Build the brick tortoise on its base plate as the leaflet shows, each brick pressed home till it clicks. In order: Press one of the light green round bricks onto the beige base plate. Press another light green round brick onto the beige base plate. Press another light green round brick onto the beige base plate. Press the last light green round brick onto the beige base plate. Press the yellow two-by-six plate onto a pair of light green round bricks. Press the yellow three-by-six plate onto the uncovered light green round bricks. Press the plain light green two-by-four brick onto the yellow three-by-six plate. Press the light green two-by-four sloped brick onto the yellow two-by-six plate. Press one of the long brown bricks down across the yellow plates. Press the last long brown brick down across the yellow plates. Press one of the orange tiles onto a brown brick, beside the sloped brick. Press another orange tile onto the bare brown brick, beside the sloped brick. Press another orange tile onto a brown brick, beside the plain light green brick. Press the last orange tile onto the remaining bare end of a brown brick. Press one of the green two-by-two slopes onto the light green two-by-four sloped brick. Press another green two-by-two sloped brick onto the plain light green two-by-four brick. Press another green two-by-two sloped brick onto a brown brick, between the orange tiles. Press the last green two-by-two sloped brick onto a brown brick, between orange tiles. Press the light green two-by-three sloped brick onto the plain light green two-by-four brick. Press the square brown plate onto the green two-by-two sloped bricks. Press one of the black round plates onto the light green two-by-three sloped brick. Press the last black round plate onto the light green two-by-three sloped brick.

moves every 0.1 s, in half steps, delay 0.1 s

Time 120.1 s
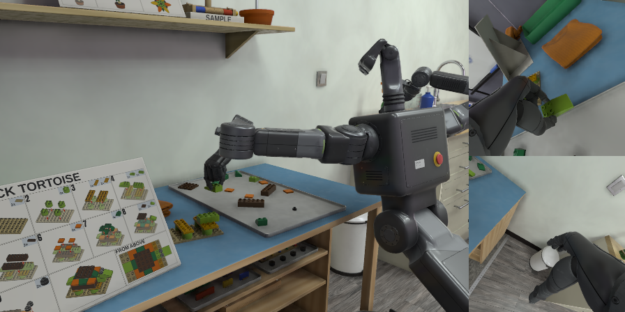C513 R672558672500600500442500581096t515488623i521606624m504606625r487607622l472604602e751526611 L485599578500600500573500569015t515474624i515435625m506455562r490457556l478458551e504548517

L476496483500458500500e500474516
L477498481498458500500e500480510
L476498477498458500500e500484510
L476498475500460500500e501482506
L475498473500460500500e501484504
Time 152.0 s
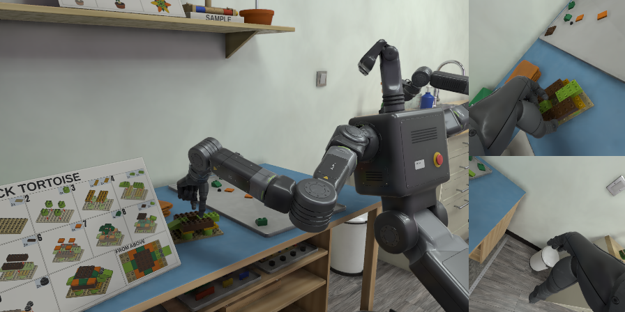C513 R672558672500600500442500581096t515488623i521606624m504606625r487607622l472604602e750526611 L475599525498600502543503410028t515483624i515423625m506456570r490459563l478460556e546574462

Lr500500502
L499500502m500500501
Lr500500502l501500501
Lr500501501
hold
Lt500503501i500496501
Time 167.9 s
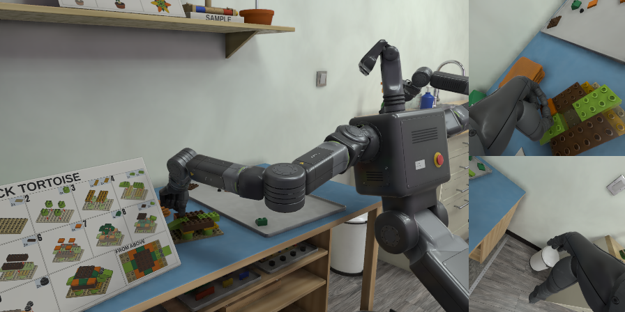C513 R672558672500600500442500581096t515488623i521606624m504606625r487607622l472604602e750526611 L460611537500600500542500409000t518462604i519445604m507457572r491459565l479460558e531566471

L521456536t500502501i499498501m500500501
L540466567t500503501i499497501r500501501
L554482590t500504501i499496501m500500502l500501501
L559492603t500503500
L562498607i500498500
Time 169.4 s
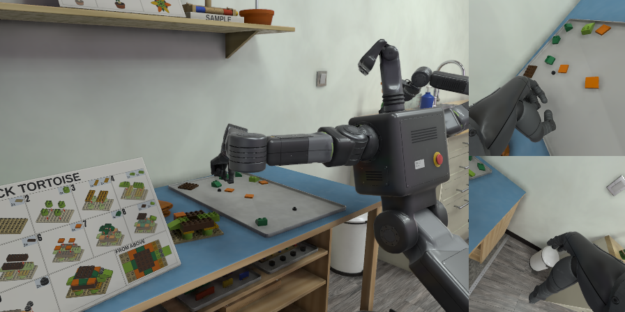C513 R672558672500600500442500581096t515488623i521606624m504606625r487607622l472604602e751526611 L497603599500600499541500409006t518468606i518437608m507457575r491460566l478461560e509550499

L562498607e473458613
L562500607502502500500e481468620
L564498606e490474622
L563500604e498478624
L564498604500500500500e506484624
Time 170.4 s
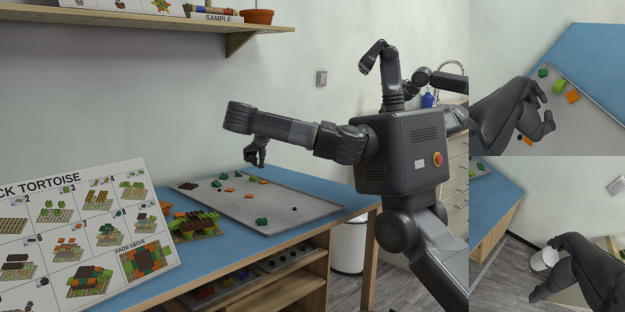C513 R672558672500600500442500581096t515488623i521606624m504606625r487607622l472604602e751526611 L528604651500600499540500409006t518468606i518437608m507457575r491460566l478461560e507537557

L520554532
L506556507
L500542498
L500522498
L500508498
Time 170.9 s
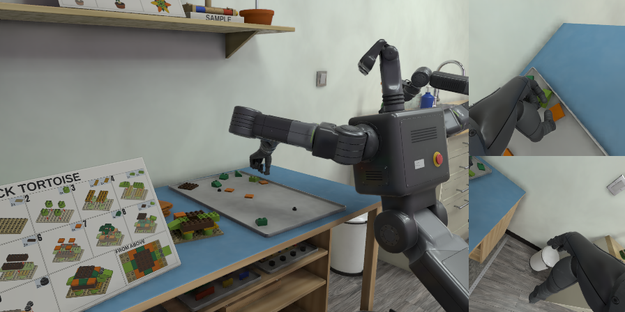C513 R672558672500600500442500581096t515488623i521606624m504606625r487607622l472604602e751526611 L533615660500600500541500409006t518468606i518437608m507457575r491460566l478461560e511543569

hold
hold
hold
L496516493
L494532491
L496534491
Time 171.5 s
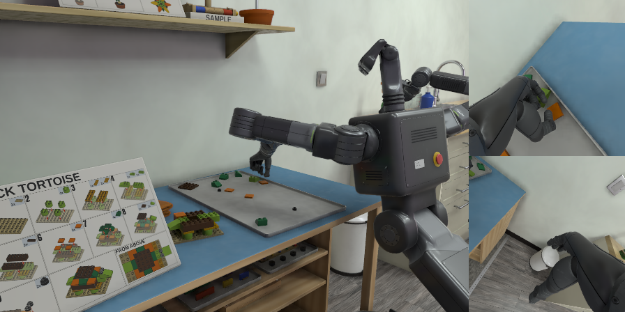C513 R672558672500600500442500581096t515488623i521606624m504606625r487607622l472604602e751526611 L533617660500600500540500409006t518468606i518437608m507457575r491460566l478461560e511545569

L497520495
L500510498
L500506498
hold
Lm499500500
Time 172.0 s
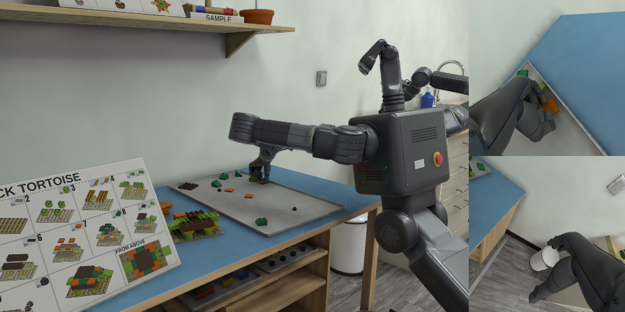C513 R672558672500600500442500581096t515488623i521606624m504606625r487607622l472604602e751526611 L533622660500600500540500409006t518468606i518437608m507457575r491460566l478461560e511548569

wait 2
L500502498
L499502496e500496500
L502502491e500492498
L503502485e496496493
L504502481
L502502481i499500501
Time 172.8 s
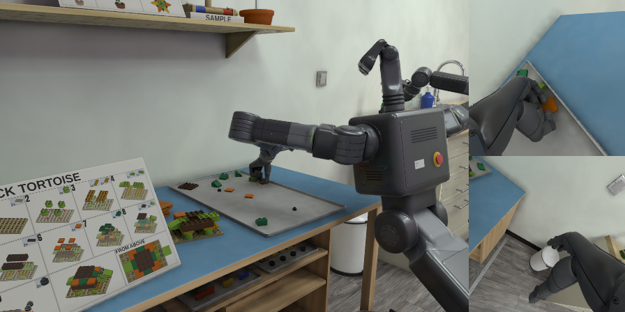C513 R672558672500600500442500581096t515488623i521606624m504606625r487607622l472604602e751526611 L533622659500600500540500409006t518468606i518437607m506457575r491460566l478461560e510547568

L502502481
L504502481
L504502481
L504502481
hold
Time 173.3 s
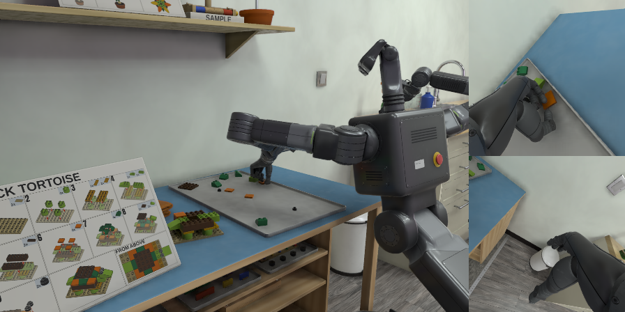C513 R672558672500600500442500581096t515488623i521606624m504606625r487607622l472604602e751526611 L534622655500600500541500409006t518468606i518437607m506457575r491460566l478461560e509547566

L500502490
L499498494
L499494496t500503500i499497501
L499488496t499509500i498490501
L500480498t499512500i497485500
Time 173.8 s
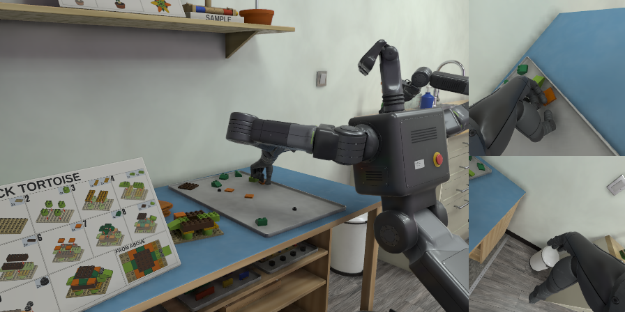C513 R672558672500600500442500581096t515488623i521606624m504606625r487607622l472604602e751526611 L534622653500600500541500409007t518469606i518437608m506457575r491460566l478461560e509547564

L500474498i499490499
L501472498i499497499
L500478498i500501499
L500484498i500501500
hold
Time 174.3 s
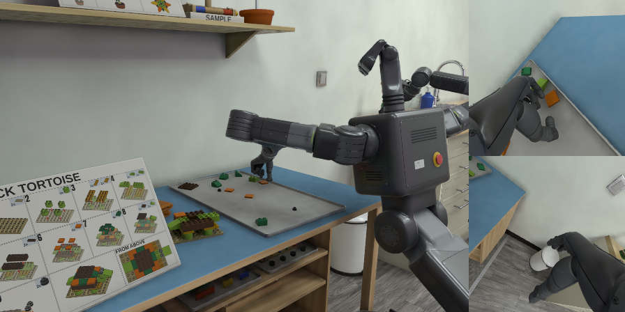C513 R672558672500600500442500581096t515488623i521606624m504606625r487607622l472604602e751526611 L534617653500600500540500409024t517480606i516425608m506457575r491460566l478461560e508545563

L500494498
Le502492501
hold
hold
L500500498
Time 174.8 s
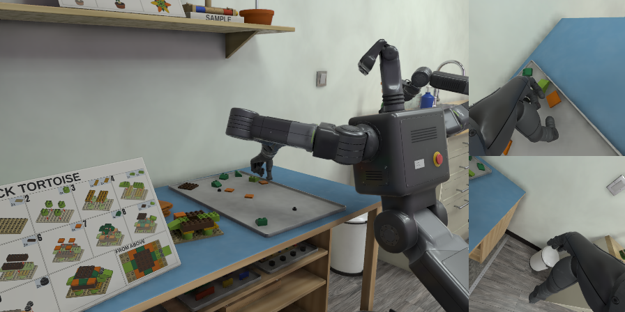C513 R672558672500600500442500581096t515488623i521606624m504606625r487607622l472604602e751526611 L534616653500600500541500409024t517480606i516425608m506457575r491460566l478461560e509543563

hold
L500496498t500498500i501503500
L500480500t500493500i501508500
L497464507t501489500i502512500
L494470526i501505500
L493492541i500505500
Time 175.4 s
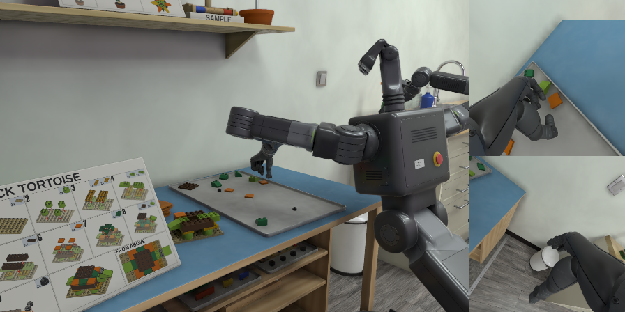C513 R672558672500600500442500581096t515488623i521606624m504606625r487607622l472604602e751526611 L534613654500600500540500409015t517475606i517432608m506457575r491460566l478461560e509542563

L496516534t500504500i500502499m500500499
L496526517t500501498i501507497m501500497r499499498l501499498
L499520502t500502500i500502500m501500500r499500500l501500500
Lt500497501m500500501r500500501
Lt500498501l500500501
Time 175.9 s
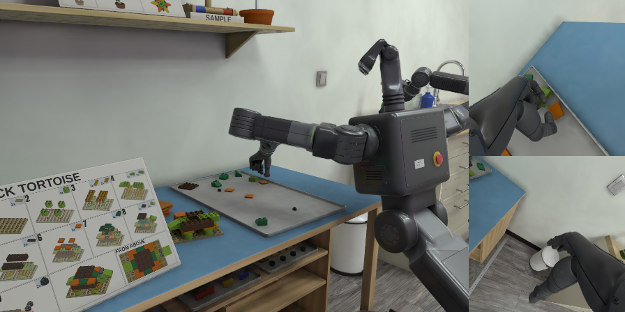C513 R672558673500600500442500581096t515488623i521606624m504606625r487607622l472604602e751526611 L533616660500600500540500409009t518472605i518439606m506457573r490460565l479461558e511544568

Lt500495498i501505498m500500499r500500499l500500499
Lt500499500i500499500m500499500r499500500l500499500
L499508496t500499500i500499500r500500501
L497524495m500500501r500500501l500500501e501506504
L497532495
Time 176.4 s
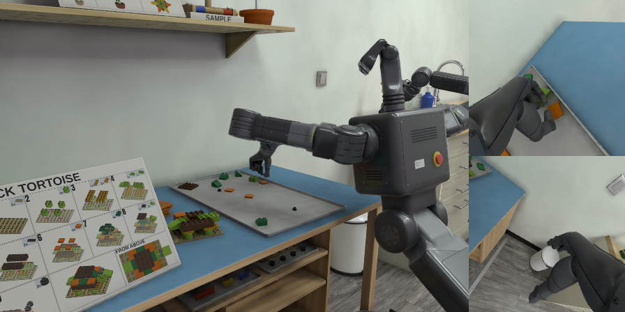C513 R672558672500600500442500581096t515488623i521606624m504606625r487607622l472604602e751526611 L533616660500600500540500409006t518468606i518438607m506456574r490460566l479461559e511545568

L499526496
L501516498
L500510498
hold
hold
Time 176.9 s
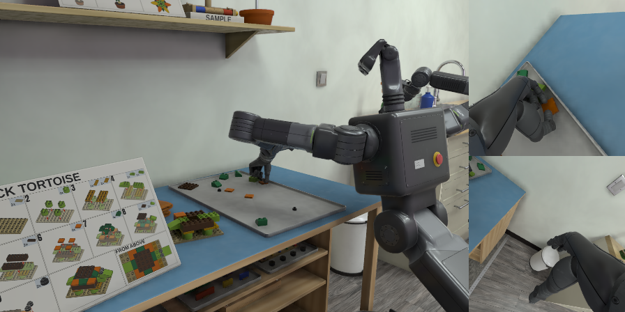C513 R672558672500600500442500581096t515488623i521606624m504606625r487607622l472604602e751526611 L533622660500600500540500409006t518468606i518438607m506457574r490460566l478461560e511547569

hold
L500500498
L499502496
L502502491i500500501
L503502485i499499501
L504502481
L502502481
L502502481
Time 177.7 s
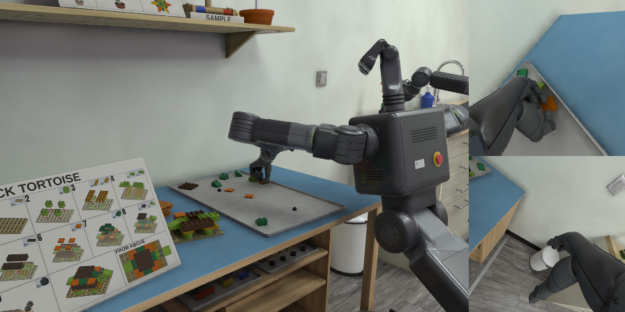C513 R672558672500600500442500581096t515488623i521606624m504606625r487607622l472604602e751526611 L533622658500600500541500409006t518468606i518437607m506457574r490460566l478461560e510547567

L504502481i500500501
L503502479
L504502481i500500502
L501502485
hold
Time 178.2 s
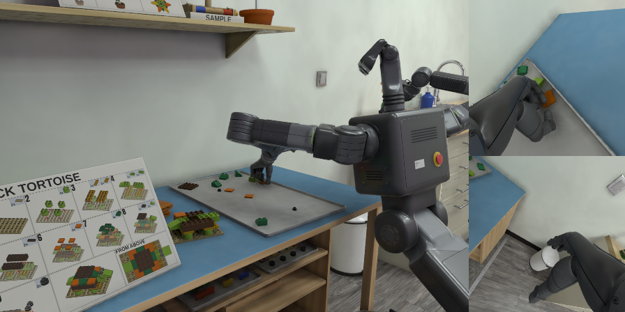C513 R672558672500600500442500581096t515488623i521606624m504606625r487607622l472604602e751526611 L534622654500600500541500409006t518468606i518437608m506457574r490460566l478461560e509547565

L501500494i499500501
L501496494t500503500i499497501
L499490496t499509500i498491500
L500482498t499510500i497485500
L500474498t499510501i498489499
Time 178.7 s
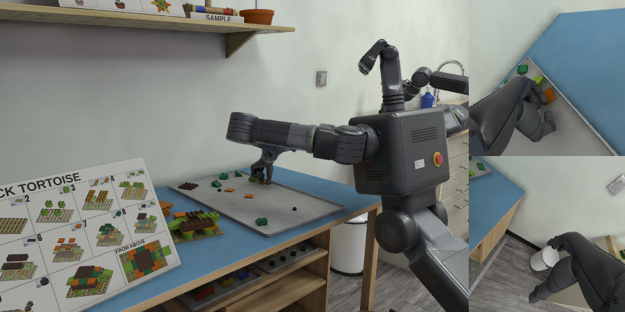C513 R672558672500600500442500581096t515488623i521606624m504606625r487607622l472604602e751526611 L534622653500600500541500409010t517471606i517434609m506457574r490460566l478461560e509547564

L500472498i499496499
L500478498i500501499e502482500
L500484498t500501500
hold
L500496498
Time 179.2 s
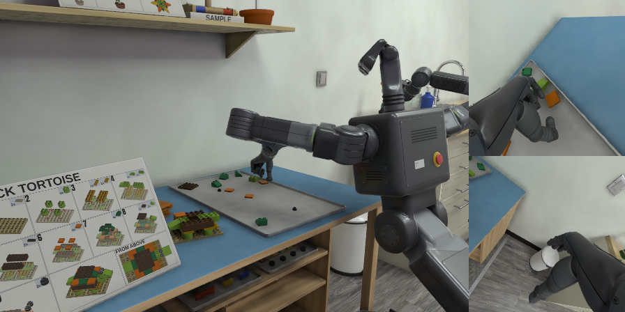C513 R672558672500600500442500581096t515488623i521606624m504606625r487607622l472604602e751526611 L534617653500600500541500409025t517481607i516425608m506457574r490460566l478461560e509544564

hold
hold
L499510521
L497522540
L498528535
L497524515
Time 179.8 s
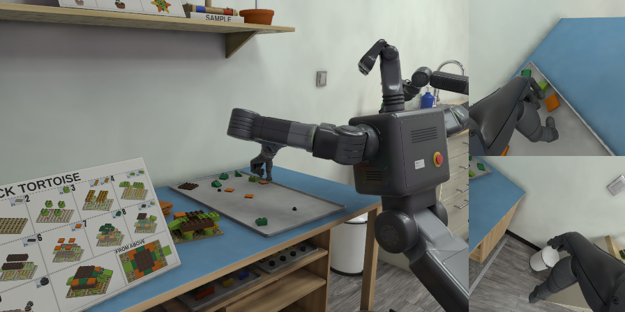C513 R672558672500600500442500581096t515488623i521606624m504606625r487607622l472604602e751526611 L534619657500600500540500409025t517481607i516425608m506457574r490460566l478461560e510545567

L498518500
L501514496
L501510494
L502510491
L502506489
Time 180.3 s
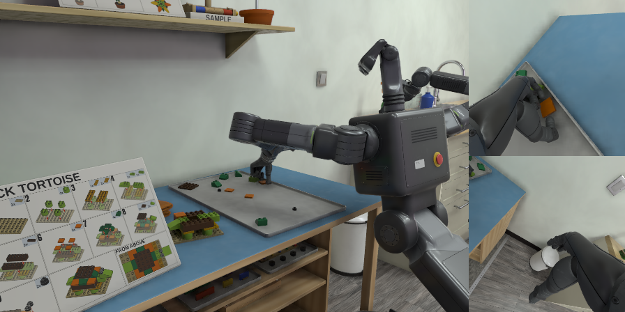C513 R672558672500600500442500581096t515488623i521606624m504606625r487607622l472604602e751526611 L534623659500600500540500409025t517481607i516425607m506457574r490460566l478461560e511548569

L505500486
L506498482
L506498482
L503498487
L500498492
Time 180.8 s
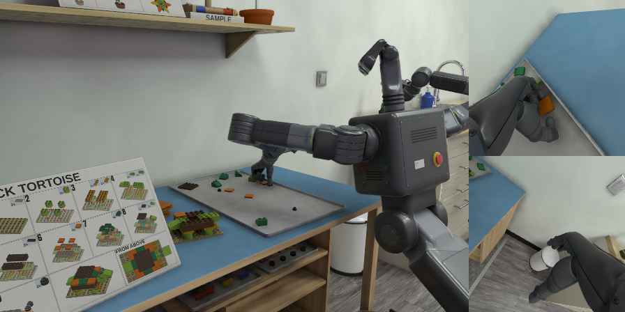C513 R672558672500600500442500581096t515488623i521606624m504606625r487607622l472604602e751526611 L535624656500600500541500409025t517481607i516425607m506457574r490460566l478461560e510549567

L498498499
L495498503
hold
hold
hold
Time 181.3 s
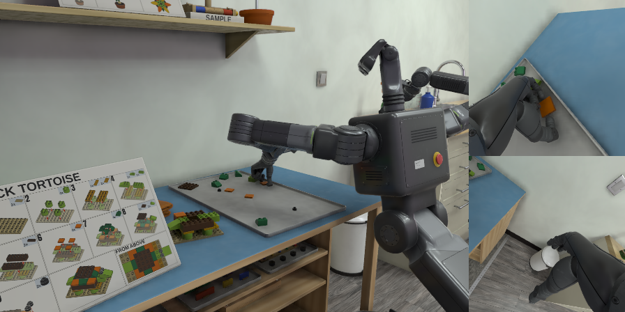C513 R672558672500600500442500581096t515488623i521606624m504606625r487607622l472604602e751526611 L535624656500600500541500409025t517481607i516426607m506457574r490460566l478461560e510549567

L498500500
L496500501
L496500501
hold
L500502498
L500502498t500498500i500502501e500496502
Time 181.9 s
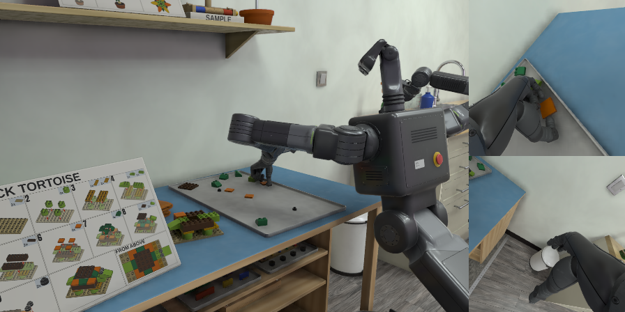C513 R672558672500600500442500581096t515488623i521606624m504606625r487607622l472604602e751526611 L534624657500600500541500409024t517481607i516426607m506457574r490460566l478461560e510549567

Lt500496500i500504501e500496502
hold
Lt500497500i500505500
Lt500497500i500505500
hold
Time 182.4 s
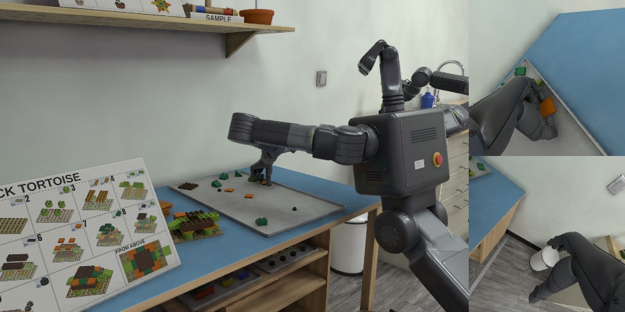C513 R672558672500600500442500581096t515488623i521606624m504606625r487607622l472604602e750526611 L534624657500600500541500409019t517477607i517430607m506457574r490460566l478461560e510548568

hold
Lt500497499i500504499m500500499r500500499l501500499
Lt501492497i502509496m500500497r500500497l501500497
Lt501487495i502512494
L500500498m500500497r500500497
L500498498t501486495i502514494m500500497r500500497l501500497
L500496498m500500497
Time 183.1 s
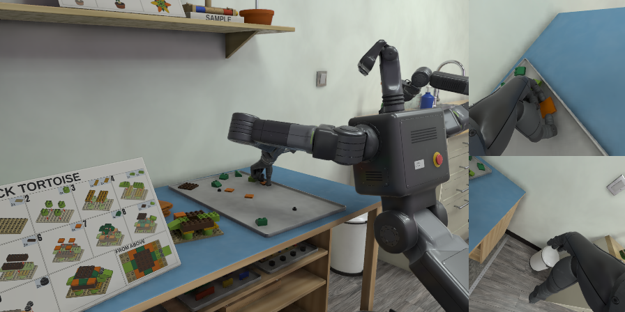C513 R672558672500600500442500581096t515488623i521606624m504606625r487607622l472604602e750526611 L534624657500600500541500409015t517475606i517433607m506457571r490460563l479461557e510548568

L500492498m500500497r500500497
L500482498m500500497r500500497l500500498
L500466498
L500444498m500500497r500499497l500500498
L500420498e501456487
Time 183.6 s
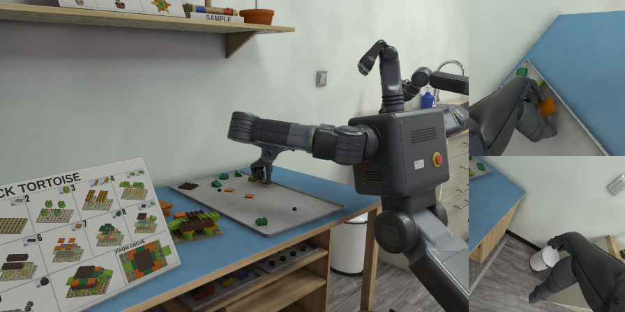C513 R672558672500600500442500581096t515488623i521606624m504606625r487607622l472604602e750526611 L534621657500600500541500409015t517475607i517433607m506457567r490461559l479461554e510547567

L492416481e495450468
L476424452m500499498r500499499l500499499e484458440
L460450419500498498500e472478408
L450472399e470494388
L443492390m500499499r499499499l500499499e474506379
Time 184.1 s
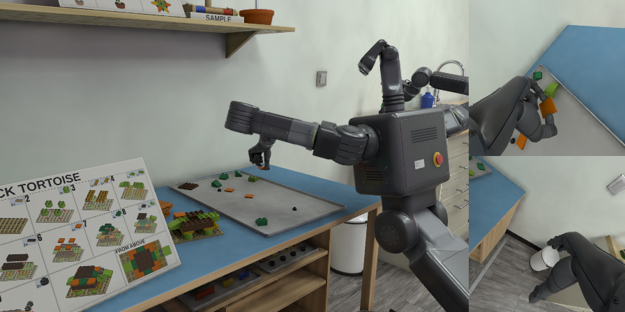C513 R672558673500600500442500581096t515488623i521606624m504606625r487607622l472604602e751526611 L530604649500600500541500409016t517475607i517433607m506456563r490459557l479460552e507538556

L443500388e483510375
L443498388
L445498388r500498499l500499500
L445502388
L445498390
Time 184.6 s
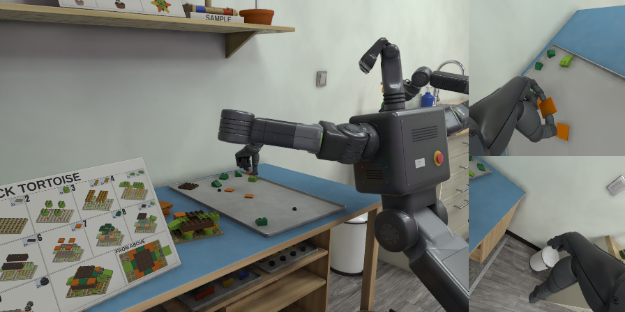C513 R672558672500600500442500581096t515488623i521606624m504606625r487607622l472604602e751525611 L517603622500600500541500409016t517475607i517433607m506455562r490458556l478459551e503541525

L443498390500498500500
L443498390
L443500390
L443498390498500500500e557556394
L445500390e564558405
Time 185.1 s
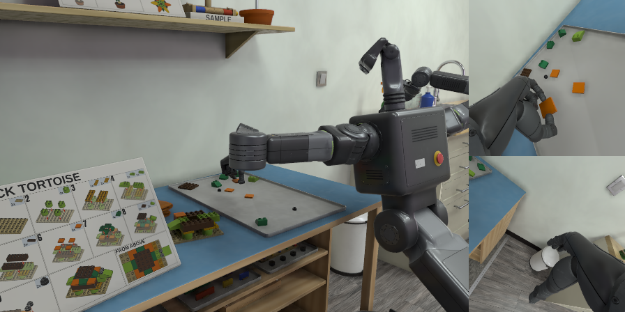C513 R672558672500600500442500581096t515488623i521606624m504606625r487607622l472604602e751526611 L502603592500600501542501409016t517475607i517433607m506455562r490457556l478458551e515554489

L443500390e567562417
L443498390
L446500392
L443500390
L444500392e552532461
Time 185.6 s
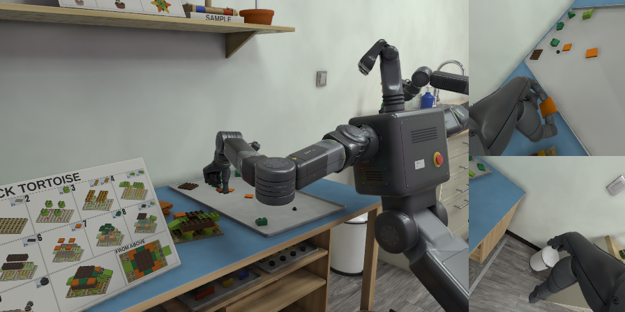C513 R672558672500600500442500581096t515488623i521606624m504606625r487607622l472604602e751526611 L489603568500600501542501409016t517475607i517433607m506455562r490457556l478458551e528565474

L444500392498498500500e545530471
L444498392e540528476
L444498392e531518482
L445498396e522514489
L450504403e515508492
